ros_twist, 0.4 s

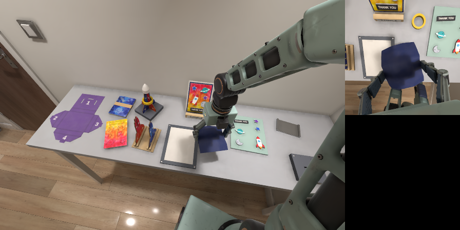R 357 175 125, 1 0 -100, 55 -83 1, 112. Base. Camera -13 168 694, 55 27 -79, 45 -89 0

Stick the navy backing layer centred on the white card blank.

twist: {linear: {x: -0.053, y: 0.209, z: -0.081}, angular: {x: 0.00, y: 0.01, z: -0.46}}
gripper: {position: 0.112}
cmd_vel: {linear: {x: 0.000, y: 0.000}, angular: {z: 0.000}}
